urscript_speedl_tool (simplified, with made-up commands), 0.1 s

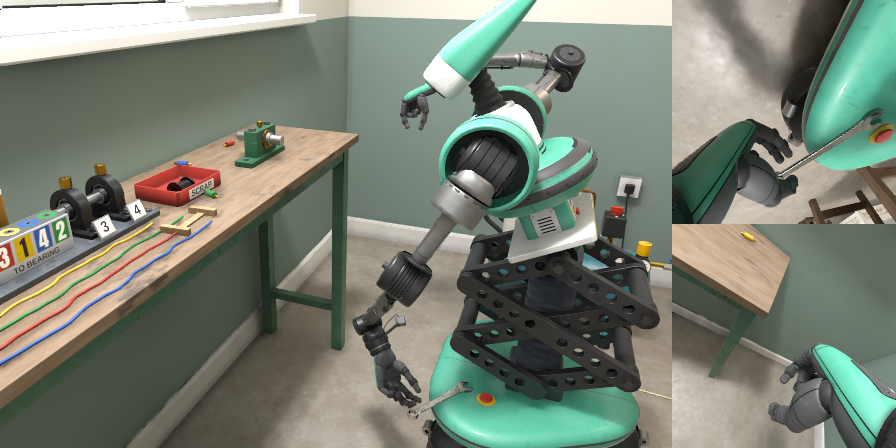R 247 395 1676, 4 100 -2, -85 5 53, 17, tips 15 24 125, 15 69 125, 6 44 75, -10 40 67, -21 39 60. L 212 951 1094, 58 8 -81, 4 -100 -7, 23, tips 15 -29 124, 24 -67 125, 6 -67 125, -10 -40 66, -21 -39 59. Base. Camera 1227, 0 40 92, 100 -1 0

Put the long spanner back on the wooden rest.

right: speedl(in_tool([0.000, 0.000, 0.000, 0.00, 0.00, 0.00]), a=5)
right: rq_move(211)
right: set_thumb([0.000, 0.000, 0.000])
right: set_index([0.000, 0.000, 0.000])
right: set_middle([0.000, 0.000, 0.000])
right: set_ring([0.000, 0.000, 0.000])
right: set_little([0.000, 0.000, 0.000])
left: speedl(in_tool([-0.001, -0.013, 0.042, 0.00, 0.00, 0.00]), a=5)
left: rq_move(216)
left: set_thumb([0.005, -0.069, -0.021])
left: set_index([-0.005, 0.031, -0.009])
left: set_middle([0.000, 0.031, -0.008])
left: set_ring([0.001, 0.000, -0.014])
left: set_little([-0.002, 0.000, -0.009])
set_base([0.000, 0.000, 0.00])
